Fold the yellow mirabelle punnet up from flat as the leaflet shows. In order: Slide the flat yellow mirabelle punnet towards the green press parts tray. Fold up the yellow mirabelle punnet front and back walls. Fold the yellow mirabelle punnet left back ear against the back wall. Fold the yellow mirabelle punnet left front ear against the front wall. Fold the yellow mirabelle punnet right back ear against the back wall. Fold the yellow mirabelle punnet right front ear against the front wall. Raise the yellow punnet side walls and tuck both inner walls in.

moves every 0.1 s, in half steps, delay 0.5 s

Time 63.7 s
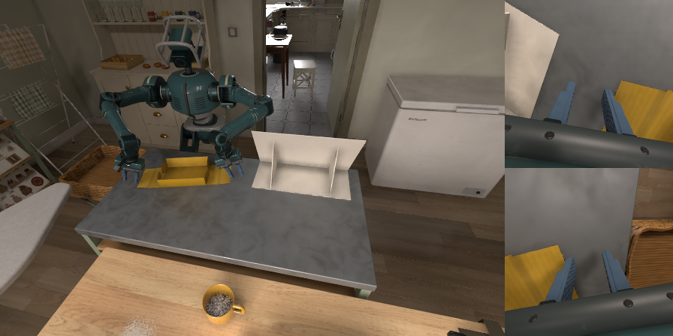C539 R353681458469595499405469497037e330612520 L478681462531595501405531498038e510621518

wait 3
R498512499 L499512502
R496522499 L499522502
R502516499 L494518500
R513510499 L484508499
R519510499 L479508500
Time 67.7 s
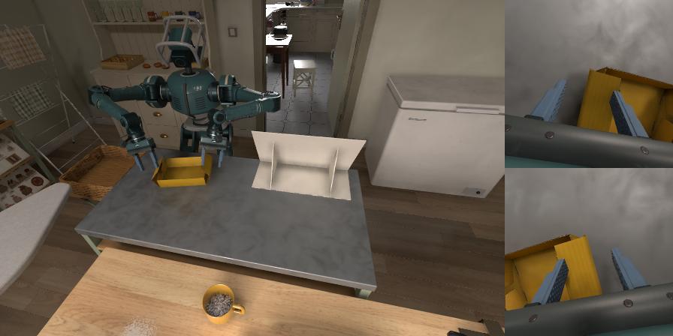C539 R382666458523591465403524500061e314608528 L449665462479591464403476496062e520621526

R527514501485506502500 L472512502486496498500
R529510502483506508491 L470508502486496492490
R518510501483506514500 L479510500484494485500
R506514500482506520497 L492516500483494480497
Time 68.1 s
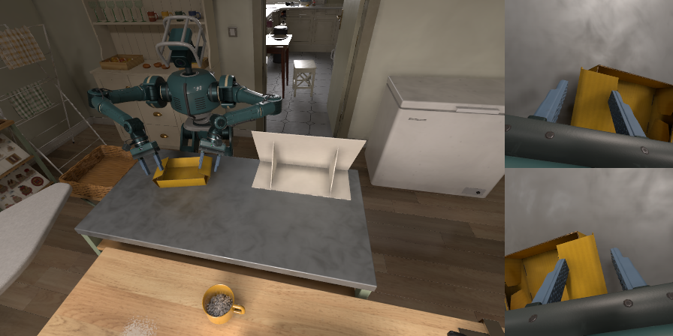C539 R387671458531585457406533498056e312611528 L444671461471585455406467498056e522626527

R498518499481504515500 L500518500484496485500
R498520499483504508500 L504520501483496493500
R496516499 L504514501490498497500
R498506499498500501500
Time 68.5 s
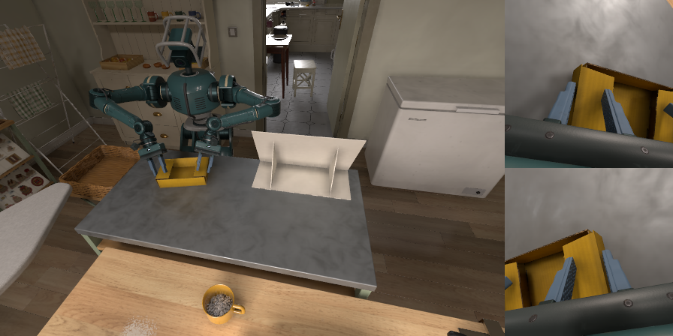C539 R392673459525580446404528498038e316609526 L439673461478580444404472498037e518626524

hold
hold
hold
R496510501491502510496 L502510499491498489496
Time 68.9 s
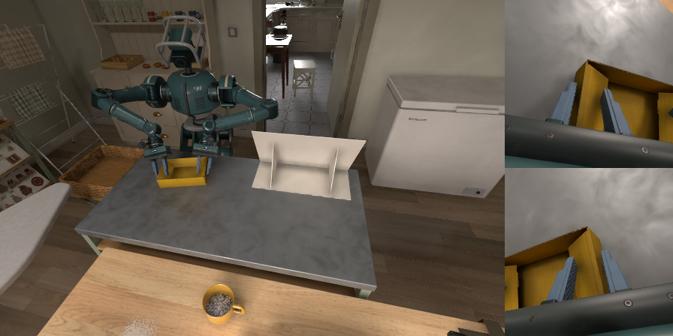C539 R392676459517575436402521498035e318609525 L439676462485575435402479498035e517628523

R496518501482504520491 L504518499481496480491
R496522501479504523500 L504522501479496477500
R496520501481502522490 L506522502484498477483
R490512499489500518483 L510512501491500481500
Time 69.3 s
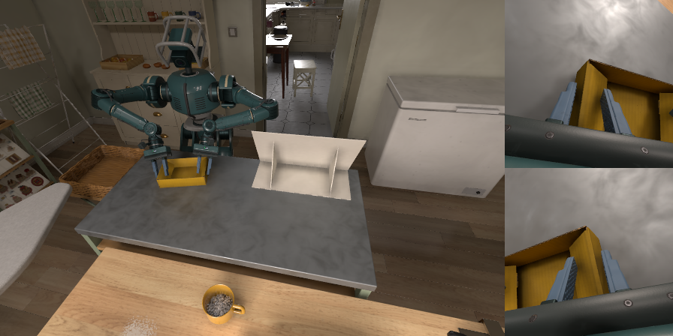C539 R392677459518575436402521498035e318610525 L439676462485575435402479498035e517628523

R488506499497500516500 L511506499496500484500
R490506499501502513500 L511506499501500488500e492488493
R492510498502502509495 L508510500503500490494
R494518498 L506518500
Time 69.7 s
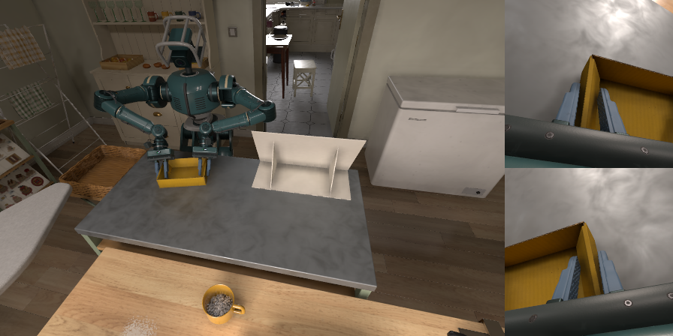C539 R390680459505566425400505498019e323611522 L440680462498566425400495498019e513630519

R496526499 L500526500
R499526498 L500530500
R499522498 L500528500
R499522498
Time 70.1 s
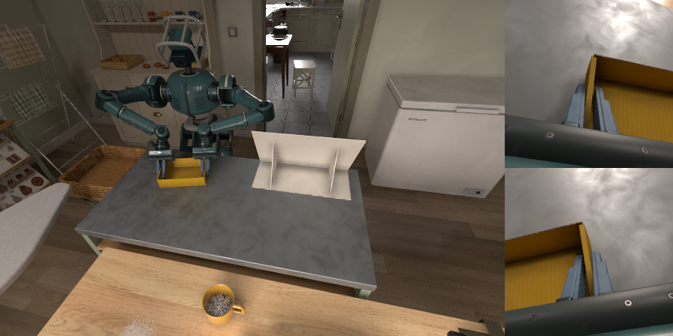C539 R389680459502564424400499496007e324610522 L442679462503565424400502497007e511629519

hold
hold
R499520498501502502519 L501520498501502498519
hold
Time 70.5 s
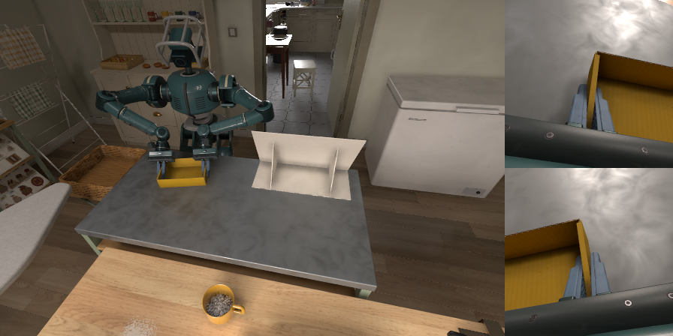C539 R389681459501565424400498496007e325611522 L442681462504565424400503497007e511630518

hold
hold
R499512496498502501508 L501512498498502501508
R499494496497502497500 L501494498497502503500
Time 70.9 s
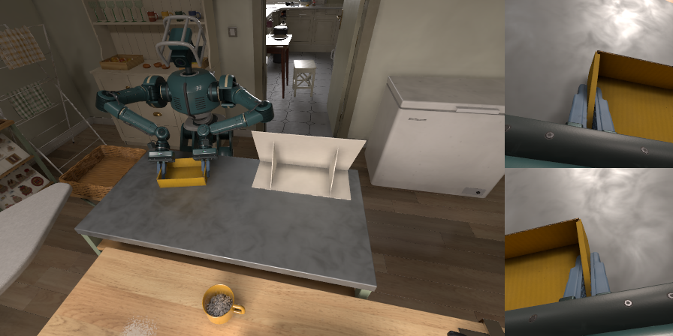C539 R389682459501566425400498497010e325611522 L442681462505565424400503497010e511630518

R499472498498502493516 L500472500500500506516
R498444508512502495500 L502444509511500505500
R495430526527500500517 L505428524527500501517
R495428540535500500500 L505428539535500502500
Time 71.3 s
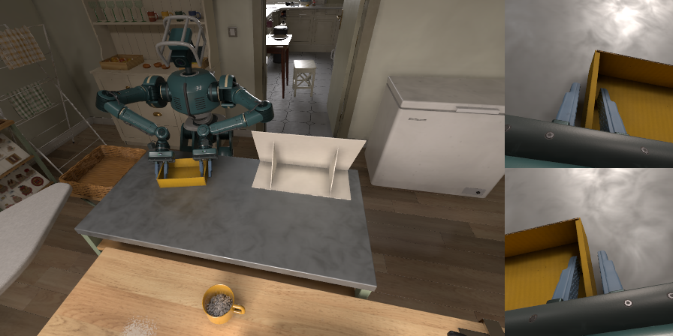C539 R389682459500567426400497497034e325611522 L442682462504566425400503498034e511629518

R494432550539500501500 L505430549537500500500
R494432557539500501500 L505432554539500501500
R495436555535498500500e491462523 L505436554537500500500
R496460534523498500500e496476513 L503460534523500500500
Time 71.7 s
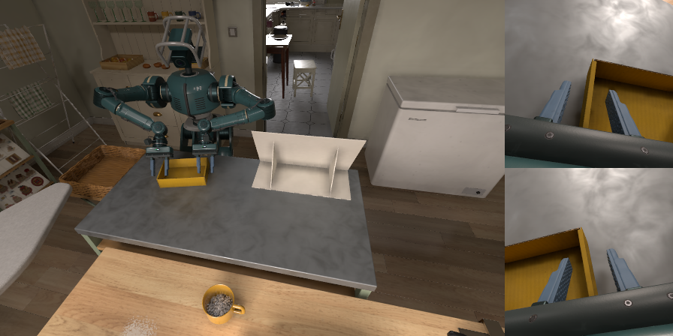C539 R388672461501574433400500498059e322604525 L442672465502574433400500498059e513623520

R499486512
hold
hold
hold
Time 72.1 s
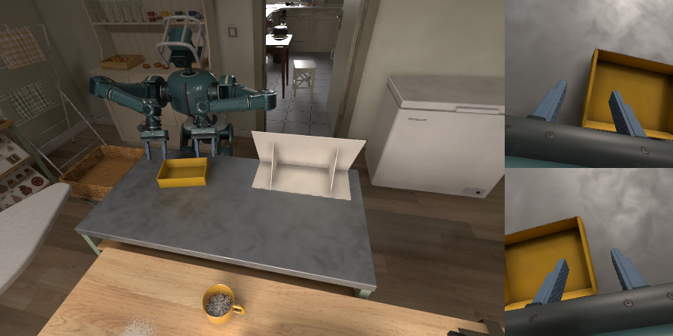C539 R386657473501590456400500498060e320594531 L443657476501590456400500498060e514614522

L500500500
hold
hold
hold
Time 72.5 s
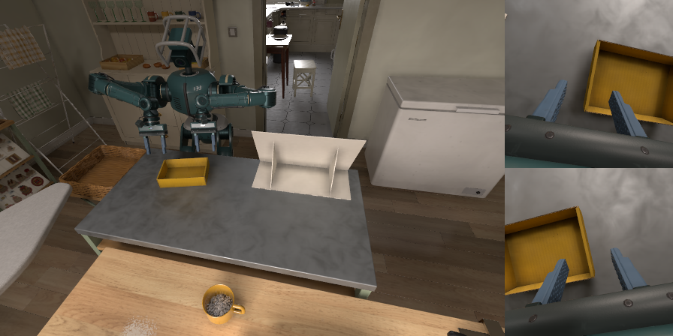C539 R386656474501591459400500497060e320593531 L443655477501591459400500498060e514613522

hold
hold
hold
hold
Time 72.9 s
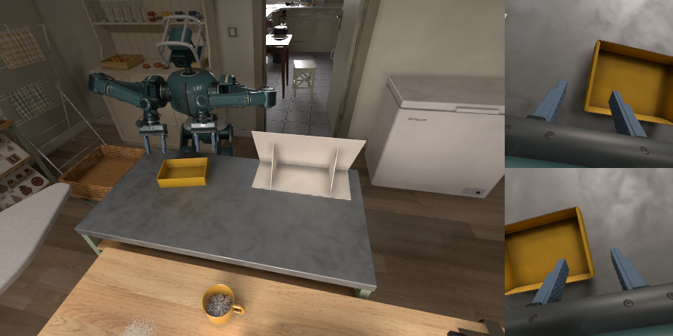C539 R386656474501591459400500497060e320593531 L443655477501591459400500498060e514613522

hold
hold
hold
hold
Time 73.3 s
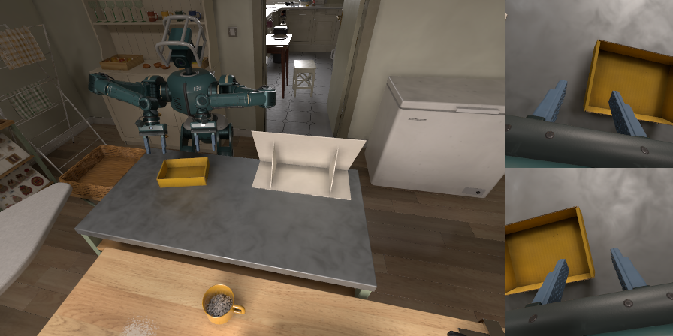C539 R386656474501591459400500497060e320593531 L443655477501591459400500498060e514613522

done
